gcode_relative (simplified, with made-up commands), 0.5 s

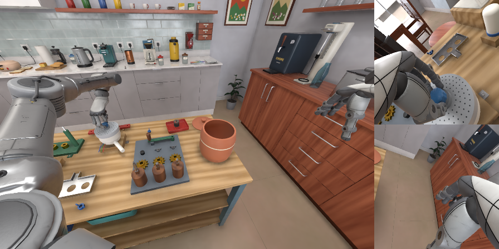R 567 -290 373, 0 0 -100, 100 0 0, 104, tips 9 -10 133, 25 112 135, 7 113 135, -11 113 131. L 536 646 165, 1 -1 -100, 95 30 0, 25, tips 15 -30 133, 26 -71 135, 1 -73 135, -12 -46 60. Base. Head 18 38. Camera 138 28 609, 75 24 -62, 31 -95 0

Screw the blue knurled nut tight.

T1 G91 G1 X-0.2 Y-0.3 Z0.0
T2 G91 G1 X-0.3 Y-0.2 Z34.8 A0.2 B0.0 C2.2 S56.7
T2 M100 (thumb) -2.8 17.6 1.4
T2 M100 (index) 0.3 -21.2 1.6
T2 M100 (middle) 3.0 -17.8 0.7
T2 M100 (ring) 1.1 1.6 7.7
